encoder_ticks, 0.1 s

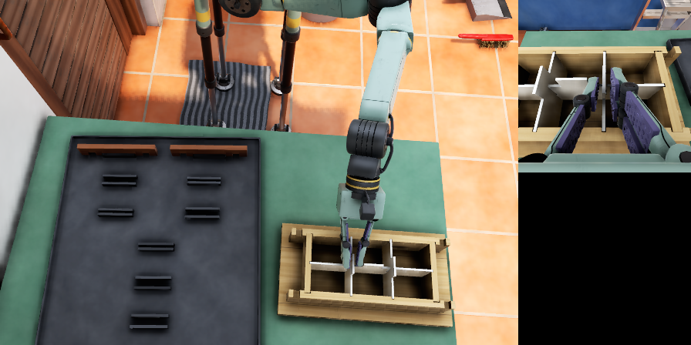R joints -78 105 87 93 93 44 -22, 877 273 115, 78 1 -63, 0 -100 -1, 15. Torso joints 595. Base. Camera 1089 78 1048, -38 -1 -93, -7 100 2
1157,3242,3039,3105,3101,2544,1797,15,595,0,0,2048

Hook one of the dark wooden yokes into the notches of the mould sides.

1146,3247,2983,3089,3015,2584,1900,15,595,0,0,2048
